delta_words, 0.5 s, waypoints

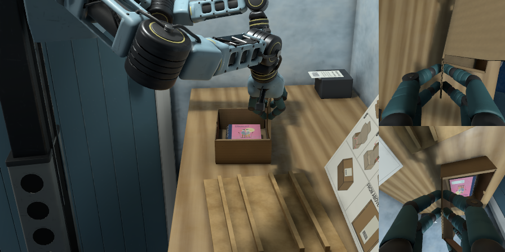R 177 439 1072, 16 86 49, -95 1 30, 0, tips 18 -6 130, 19 7 131, -19 7 131, -19 -6 130. L 204 434 1351, 5 94 -34, -99 1 -12, 0, tips 19 7 131, 19 -6 131, -19 -8 130, -19 5 131. Base. Camera 610, -2 40 91, 100 5 0

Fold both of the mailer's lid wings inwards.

R left 15 down 1 away 7 tipaway 1 cw 22 tipright 1t500515492i500478487m500477486r500521487 L left 14 near 3 tipnear 1 ccw 22 tipright 1t500486493i500524486m500522488r500478486 B500500500
